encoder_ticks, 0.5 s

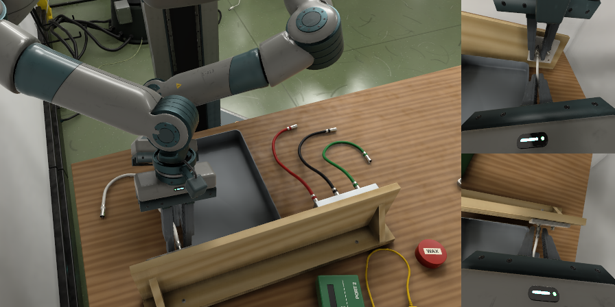R joints 96 26 -109 88 -105 71 -118, 742 -169 884, 31 -12 -94, 5 -99 14, 21. L joints 80 -5 -112 95 17 -84 133, 670 -175 860, 86 -14 -49, 5 -94 34, 6. Torso joints 679. Base. Camera 1097 -172 1578, -61 17 -77, 27 96 0
3137,2348,805,3050,858,2859,705,21,2963,1995,774,3127,2243,1090,3561,6,679,0,0,2048

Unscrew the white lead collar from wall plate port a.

2854,2567,1130,2961,1342,2562,224,21,2963,1996,775,3126,2243,1091,3562,0,679,0,0,2048
